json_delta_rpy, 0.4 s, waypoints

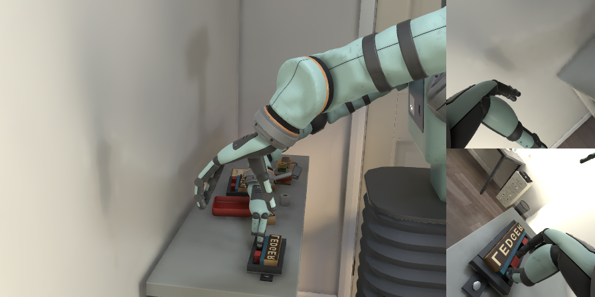R 400 157 29, 2 1 -100, 0 100 1, 11, tips 14 23 104, 14 55 105, 6 38 53. L 401 450 233, 0 0 -100, -100 0 0, 81, tips 13 10 103, 18 -89 104, 3 -90 105. Base. Camera 290 1110 513, 19 -94 -28, -98 -20 0

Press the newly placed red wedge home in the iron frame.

{"right": {"position": {"x": -0.2, "y": -0.5, "z": 10.6}, "grip": 0.20, "thumb": {"thumb_x": -1.1, "thumb_y": -3.3, "thumb_z": 0.0}, "index": {"index_x": -1.0, "index_y": 3.6, "index_z": 0.0}, "middle": {"middle_x": 0.0, "middle_y": -0.2, "middle_z": 5.4}}, "left": {"position": {"x": -0.1, "y": 0.2, "z": 0.0}}}
